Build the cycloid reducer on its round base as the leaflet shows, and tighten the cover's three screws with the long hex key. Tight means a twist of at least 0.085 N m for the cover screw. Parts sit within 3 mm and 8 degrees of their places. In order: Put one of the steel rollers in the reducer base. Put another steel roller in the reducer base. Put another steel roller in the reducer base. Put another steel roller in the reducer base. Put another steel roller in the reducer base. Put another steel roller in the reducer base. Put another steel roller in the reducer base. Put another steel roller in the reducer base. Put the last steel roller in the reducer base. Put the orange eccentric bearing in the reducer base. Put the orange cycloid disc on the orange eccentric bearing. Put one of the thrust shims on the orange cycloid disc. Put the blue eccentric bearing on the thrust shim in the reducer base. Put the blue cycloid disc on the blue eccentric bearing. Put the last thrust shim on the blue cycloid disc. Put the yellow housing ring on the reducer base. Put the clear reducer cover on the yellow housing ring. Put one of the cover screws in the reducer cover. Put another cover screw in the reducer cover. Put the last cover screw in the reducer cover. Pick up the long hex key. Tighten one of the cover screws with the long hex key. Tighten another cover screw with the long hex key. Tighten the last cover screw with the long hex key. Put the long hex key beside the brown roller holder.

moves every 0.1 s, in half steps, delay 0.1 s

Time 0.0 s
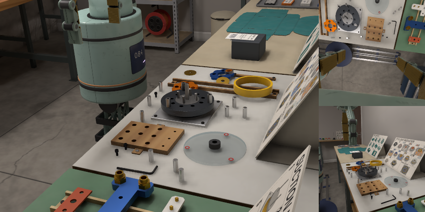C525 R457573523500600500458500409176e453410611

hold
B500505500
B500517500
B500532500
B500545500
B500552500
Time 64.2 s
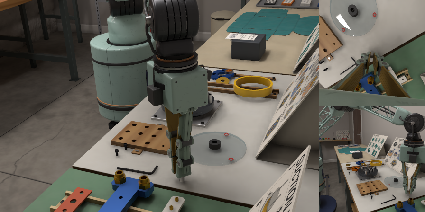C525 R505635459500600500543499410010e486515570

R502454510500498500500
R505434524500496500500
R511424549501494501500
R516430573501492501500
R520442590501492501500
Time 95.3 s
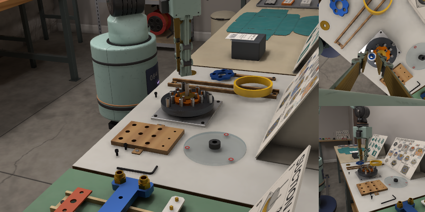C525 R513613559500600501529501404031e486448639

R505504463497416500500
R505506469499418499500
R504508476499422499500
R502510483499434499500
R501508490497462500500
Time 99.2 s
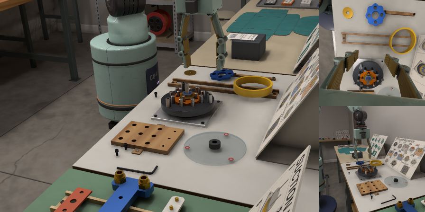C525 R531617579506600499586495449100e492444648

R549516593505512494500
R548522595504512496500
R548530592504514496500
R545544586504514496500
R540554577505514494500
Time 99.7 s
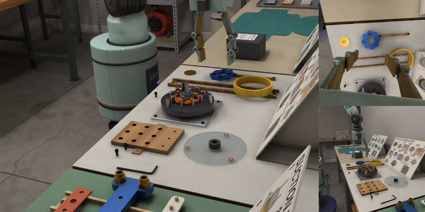C525 R544623603508600499579493439100e498442659

R528558554507512496500
R514552529506508497500
R506534511
hold
hold
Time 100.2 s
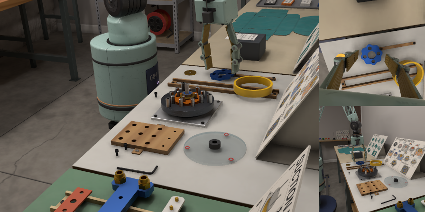C525 R549635613509600500574493433100e507446655

hold
R500510500501502499500
R500520500500502497500
R501522499
R501516499
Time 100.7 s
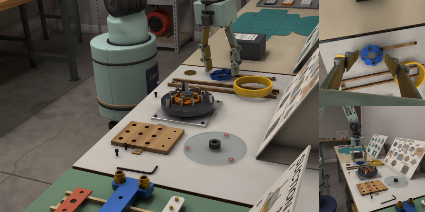C525 R549637613510599501574493433100e508447653

hold
hold
hold
R500500500500500500460
R500500500500500500460
R500500500500500500460
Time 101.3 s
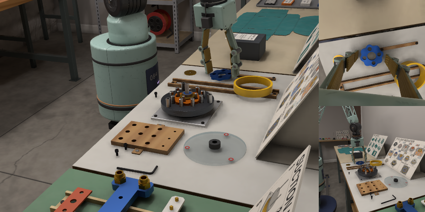C525 R549639613511599501574493433100e509448652

hold
R500500500500500500460
R500500500500500500490
R500500500500500500490
R500500500500500500490
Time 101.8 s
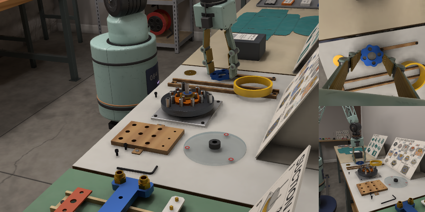C525 R549638613511599501574493433082e509448652

R500494500
R500484500
R498464496
R494442489
R485428472501500501500
R475428451
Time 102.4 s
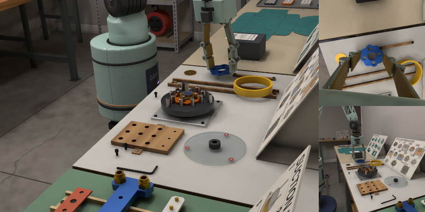C525 R548632612511599500574492433082e504444657

R466436432503502503500
R457446421
R454460412499504504500
R451470409
R452476408497504506500
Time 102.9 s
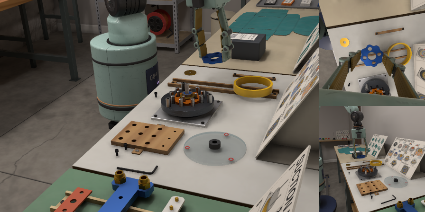C525 R539616595511599502573494432082e493441658

R451482407499504507500
R449488405497504509500
R449494405496504507500
R449498405496504507500
R451504404496504507500
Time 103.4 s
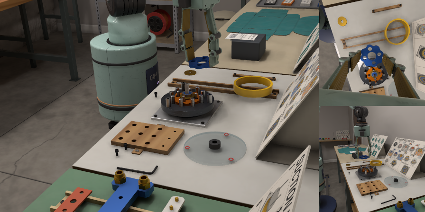C525 R527611571507600502571497430082e488444647

R452514408496504510500
R455524416496506510500
R467534439496506510500
R482542469
R497540492494500503500
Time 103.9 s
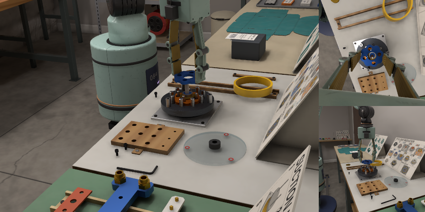C525 R515615550501600503568501427082e487452632

R500532500
R501518501
hold
hold
hold
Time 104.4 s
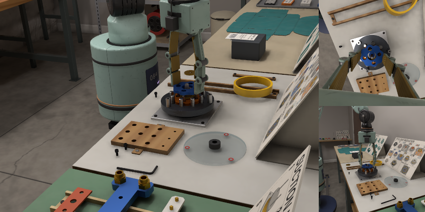C525 R515622549500600500568500427082e489454629

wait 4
R500502500
R499504501
R499508501
R500510500
R501510501
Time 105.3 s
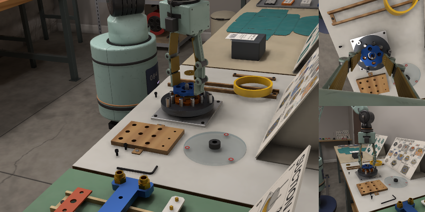C525 R515623549500600500568500427082e489454628

R501508501500500500514
R500504500500500500509
hold
hold
hold
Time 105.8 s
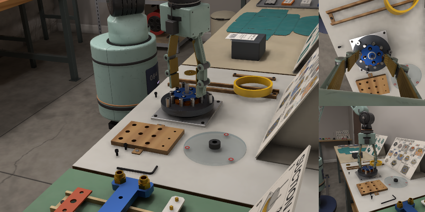C525 R515624549500600500568500427092e489455627

hold
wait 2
R500480500
R500462500
R499466501
hold
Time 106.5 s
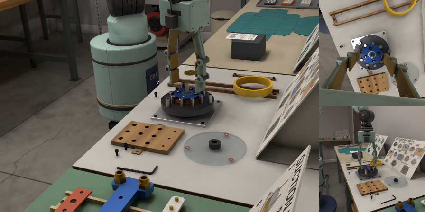C525 R515619549500600500568500427091e489454629

hold
hold
hold
B500506500
B500513500
B500516500
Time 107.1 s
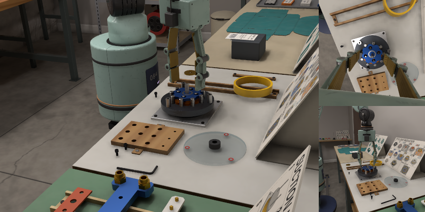C525 R515619549500600501568500427091e488453631

hold
hold
hold
hold
hold
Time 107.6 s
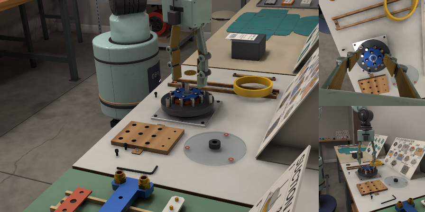C525 R517619553500600500568500427091e490453634

hold
R500494500
R500488503500500500469
R502486524
R504490548499502501500
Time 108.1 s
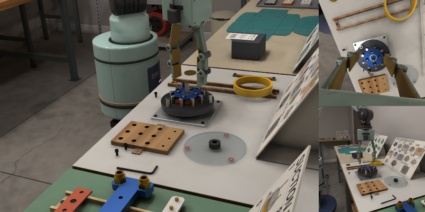C525 R517617554500600500568500427088e490453635

R505502576
R507514592499502501500
R506524599
R507526600501502501500
R506528599503502500500
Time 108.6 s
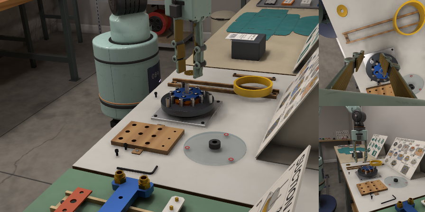C525 R518620575499600498567499426060e491447646

R507530600
R506530599503502500500
R508532599
R506532599
R507532597
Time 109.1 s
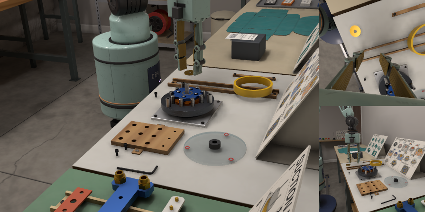C525 R520628601498600497566499424060e493443656

R507530597504502498500
R507528595
R504522581
R503516561
R502510532
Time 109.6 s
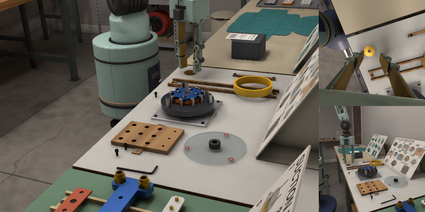C525 R522635624499600497565499424060e498441663

R500504511504500498500
hold
R501500499
hold
hold
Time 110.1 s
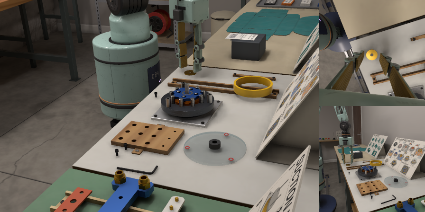C525 R522636626499600499565500424060e499441663

hold
R501500501
hold
hold
hold
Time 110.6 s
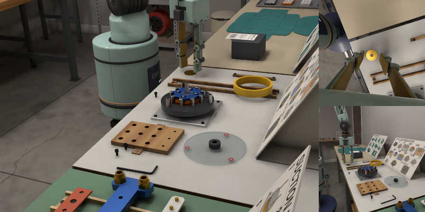C525 R522636627499600499565500424060e499442663

R499510499
R497518497501500499500
R498522496
R499516499
hold
hold
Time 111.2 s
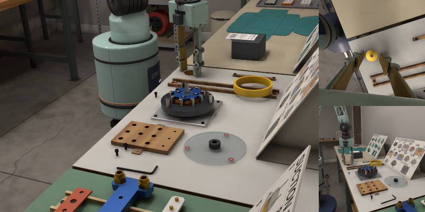C525 R522640626500600500565500424060e501444658

R500504500500500500460
R501502499500500500460
R501502499500500500490
R500502500500500500460
R500502500500500500490
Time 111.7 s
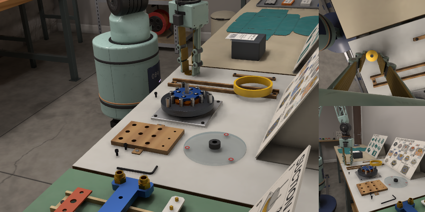C525 R522640626500600500565500424044e501444658

R500502500500500500490
R500502500500500500490
hold
R500498500
R500488500
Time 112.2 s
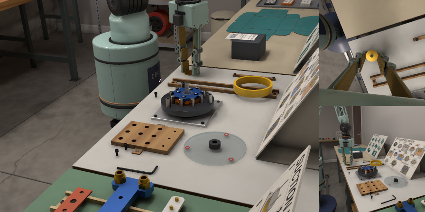C525 R522640626500600500565500424043e501444658

R500468497500502500500
R498446490500504500500
R498432473500506500500
R496426449500508500500
R494432428501510501500
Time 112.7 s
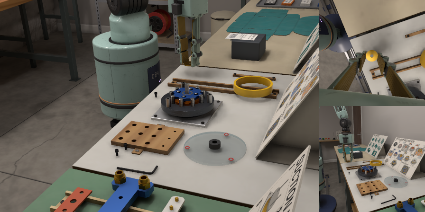C525 R522628623501600500563499422043e494439667

R492442413501512501500
R492456404500512503500
R490464400497512503500
R491474396496510502500
R490480394496510502500
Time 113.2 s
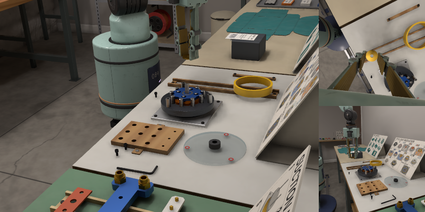C525 R520615600501600502554501416043e488438666

R490484394496512502500
R490488394496512502500
R491492393496512502500
R491498393496512502500
R490502394496512502500
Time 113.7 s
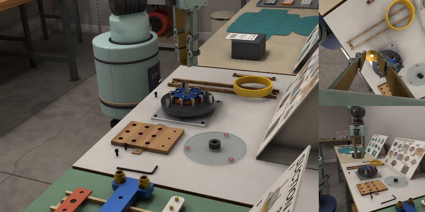C525 R517611573501600502545501411043e487443652

R488508393496512502500
R490516405496512502500
R494522425496512502500
R496520455494510500500
R498514479
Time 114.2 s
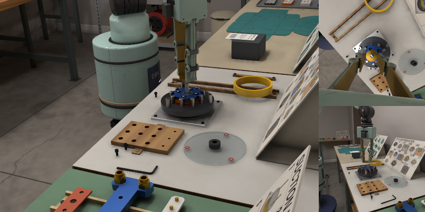C525 R515614550500600502536502407043e489452635

R500508497
hold
hold
hold
hold
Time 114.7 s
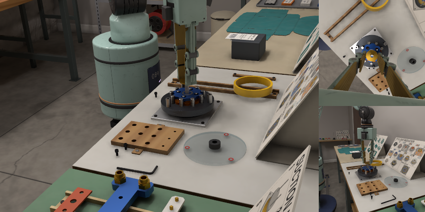C525 R515615549500600499535500406043e489453634

hold
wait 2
R499502499
R497506497
R499512499
R500518500
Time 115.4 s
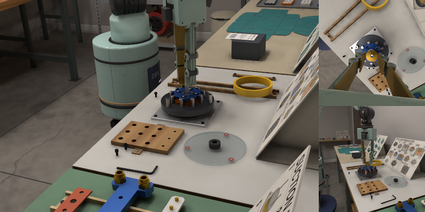C525 R514616548500600500535500406043e489453633

R500522500
R500526500
R500526500
R500524500
R500518500
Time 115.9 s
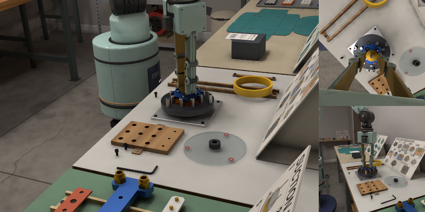C525 R514623548500600500535500406043e490456630

R500514500
hold
hold
hold
R500502500500500500514
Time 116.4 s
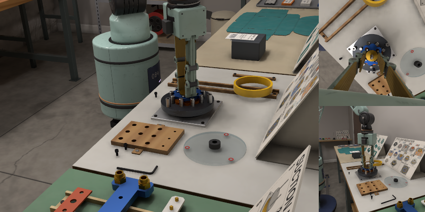C525 R514625548500600500534500406043e490457628

R500502500500500500505
hold
hold
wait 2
R500496500
R500484500
